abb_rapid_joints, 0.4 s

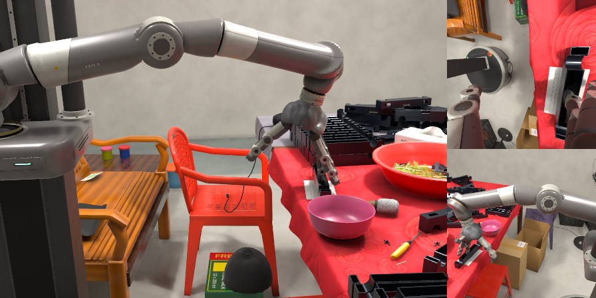R joints -95 72 5 33 -35 112 -19, -46 679 63, -7 -30 -95, 17 94 -31, 152, tips 0 -93 176, 30 125 157, 0 95 176, -30 125 157. Torso joints 674. Camera 1187 446 514, -95 5 -31, 6 100 -2
MoveAbsJ [-95.1,72.5,4.6,32.8,-34.6,112.0,-18.9], vmax, fine, tool0;
g_MoveTo 152.3;
Set_thumb [0.0,-92.8,175.8];
Set_index [30.3,124.7,157.0];
Set_middle [0.0,95.2,176.1];
Set_ring [-30.3,124.7,157.0];
Set_torso [674.0];

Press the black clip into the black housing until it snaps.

MoveAbsJ [-95.2,72.4,4.9,34.2,-34.4,110.9,-18.3], vmax, fine, tool0;
g_MoveTo 147.8;
Set_thumb [0.0,-92.7,175.9];
Set_index [30.3,125.1,156.6];
Set_middle [0.0,74.2,183.3];
Set_ring [-30.3,125.1,156.6];
Set_torso [672.7];
